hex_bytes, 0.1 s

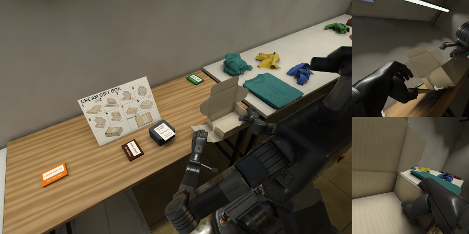R 407 923 891, -20 80 56, 35 -48 81, 2, tips 25 31 123, 20 52 126, 4 43 123, -13 48 122, -27 49 109. L 124 860 665, 26 44 86, -13 90 -42, 38, tips 15 -19 125, 21 -72 125, 4 -73 126, -12 -73 122, -27 -75 109. Base. Camera 943, -3 72 69, 100 4 0

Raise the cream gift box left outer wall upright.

800800800800800800FFF80080080080080080080080080080080080080080080083A73E82D7548BD878A02800800800800800800800800800800800800800800800800800800
